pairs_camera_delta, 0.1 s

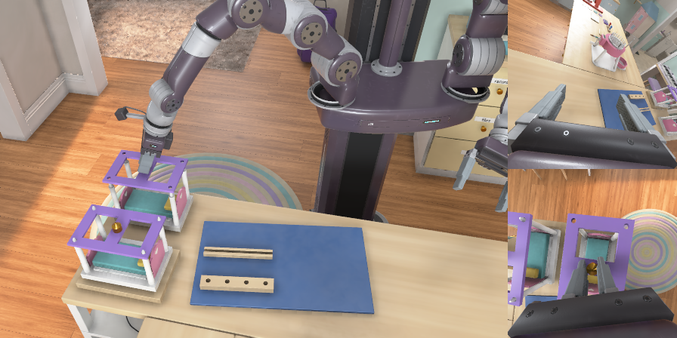R -285 -11 1206, -37 71 60, -11 -67 73, 21. L 496 58 1013, -46 87 -15, -89 -47 2, 94. Base. Camera 1007, 0 -73 -69

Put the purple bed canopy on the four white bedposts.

R: position x=+1 y=+4 z=+4 rotation rx=+0.1 ry=-0.4 rz=+0.5 grip=-21 | L: position x=+0 y=+0 z=+0 | base forward=+0 left=+0 turn_left=+0.0
